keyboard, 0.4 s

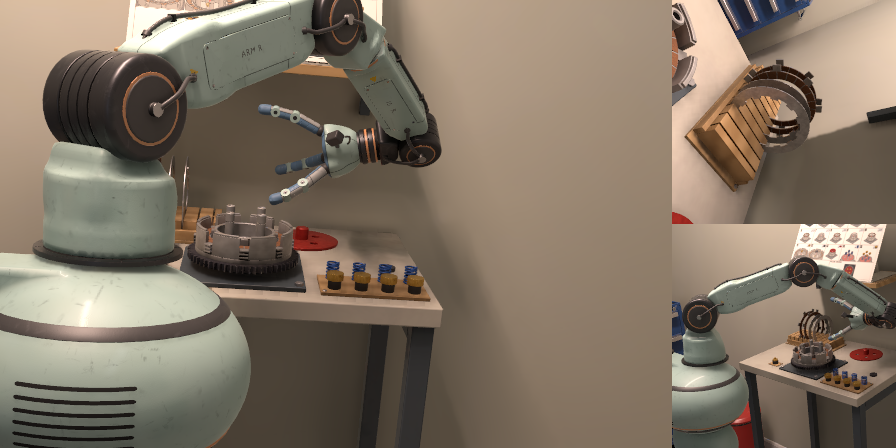R -84 269 1537, -97 24 3, -13 -60 79, 142, tips 0 -89 143, 77 44 143, -76 44 143. Base. Camera 431, 2 24 97, 100 -9 0

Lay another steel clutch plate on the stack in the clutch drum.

> a73 f32 w45 k6 q3 j7
